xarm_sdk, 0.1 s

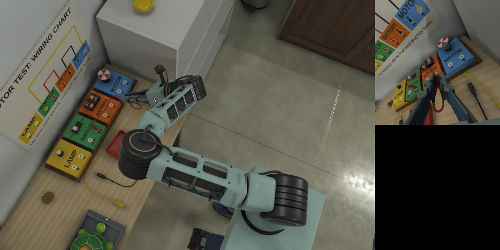R 588 -194 92, 80 21 -56, -8 -89 -44, 12. Base. Camera 237 204 1140, 10 -35 -93, -91 -40 5
arm.set_servo_cartesian([587.8, -194.0, 92.4, -141.6, -44.4, -34.0])
arm.set_gripper_position(74)
base.move(0.0, 0.0, 0.0)

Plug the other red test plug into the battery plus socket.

arm.set_servo_cartesian([590.9, -184.2, 104.5, -130.6, -31.8, -54.8])
arm.set_gripper_position(0)
base.move(0.0, 0.2, 0.0)
